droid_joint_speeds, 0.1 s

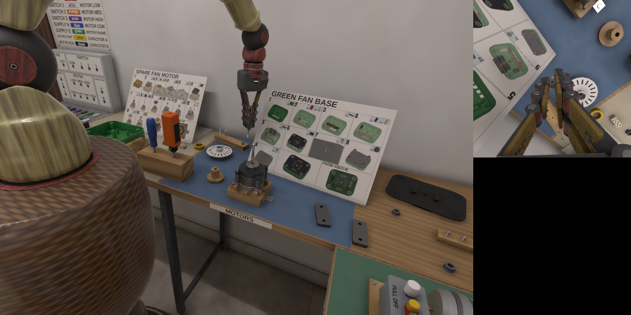R joints 27 20 34 85 1 42 -70, 562 -262 168, 1 1 -100, -68 74 0, 8. Torso joints 287. Base. Camera -242 -489 484, 83 28 -48, 33 -94 3

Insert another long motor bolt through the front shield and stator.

[0.37, -0.20, 0.06, 0.22, 0.01, -0.06, -0.09, 0.96, 0.000, 0.000, 0.000, 0.00]
